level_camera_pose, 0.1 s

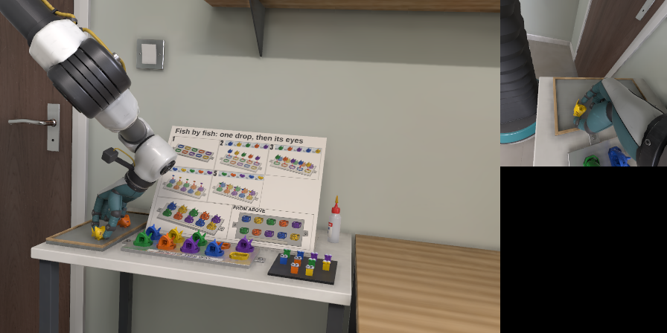R -322 309 1022, -21 96 -21, -72 0 70, 21, tips 15 22 124, 15 72 125, 7 44 74, -10 40 66, -22 39 59. Base. Camera 336, 1 13 99, 100 -6 0
R420577505479596479428500570021t500500500i500500500m500500500r500500500l500500500 B500500500

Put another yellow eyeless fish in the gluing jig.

R420577505479596479428500570017t500505500i500495500m500500499l501500499
